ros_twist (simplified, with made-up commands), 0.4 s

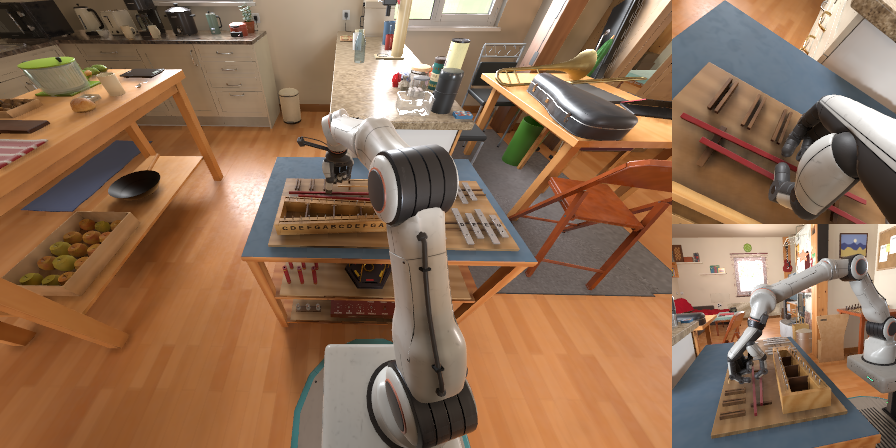R 720 183 770, -28 9 -96, 95 -10 -29, 2, tips 25 50 154, 25 84 156, 9 62 105, -14 57 94, -30 56 85. Base. Head 0 48. Camera 21 157 1349, 67 0 -74, 0 -100 0

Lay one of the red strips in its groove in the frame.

twist: {linear: {x: 0.009, y: -0.001, z: -0.015}, angular: {x: 0.00, y: 0.00, z: 0.00}}
gripper: {position: 0.002}
thumb: {thumb_x: 0.000, thumb_y: 0.000, thumb_z: 0.000}
index: {index_x: 0.000, index_y: 0.000, index_z: 0.000}
middle: {middle_x: 0.000, middle_y: 0.000, middle_z: 0.000}
ring: {ring_x: 0.000, ring_y: 0.000, ring_z: 0.000}
little: {little_x: 0.000, little_y: 0.000, little_z: 0.000}
cmd_vel: {linear: {x: 0.000, y: 0.000}, angular: {z: 0.000}}
head: {pan: 0.00, tilt: 0.00}
